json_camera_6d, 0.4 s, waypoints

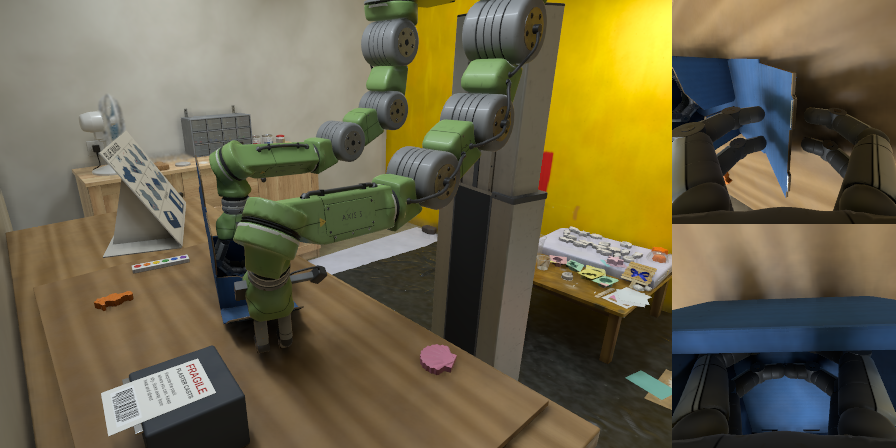R -214 111 981, 0 94 33, 95 -11 31, 0, tips 18 -7 126, 18 7 126, -18 7 126, -18 -6 126. L -118 169 734, -14 65 75, 30 75 -59, 38, tips 19 27 130, 18 -27 131, -18 -27 131, -18 28 131. Base. Camera 442, -2 -94 -34
{"right": {"position": [-0.214, 0.111, 0.981], "rotation": [-0.326, -0.313, 0.892, 0.945, -0.113, 0.306], "gripper": 0.000, "thumb": [0.018, -0.007, 0.126], "index": [0.018, 0.007, 0.126], "middle": [-0.018, 0.007, 0.126], "ring": [-0.018, -0.006, 0.126]}, "left": {"position": [-0.118, 0.169, 0.734], "rotation": [0.944, -0.137, 0.300, 0.297, 0.750, -0.591], "gripper": 0.038, "thumb": [0.019, 0.027, 0.130], "index": [0.018, -0.027, 0.131], "middle": [-0.018, -0.027, 0.131], "ring": [-0.018, 0.028, 0.131]}, "base": [0.000, 0.000, 0.000]}

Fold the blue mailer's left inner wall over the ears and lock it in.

{"right": {"position": [-0.209, 0.124, 0.989], "rotation": [-0.326, -0.317, 0.891, 0.945, -0.129, 0.300], "gripper": 0.000, "thumb": [0.018, -0.008, 0.129], "index": [0.018, 0.006, 0.127], "middle": [-0.018, 0.006, 0.128], "ring": [-0.018, -0.005, 0.128]}, "left": {"position": [-0.137, 0.131, 0.769], "rotation": [0.944, -0.133, 0.303, 0.288, 0.778, -0.558], "gripper": 0.038, "thumb": [0.018, 0.027, 0.130], "index": [0.018, -0.027, 0.131], "middle": [-0.018, -0.028, 0.131], "ring": [-0.018, 0.028, 0.131]}, "base": [0.000, 0.000, 0.000]}
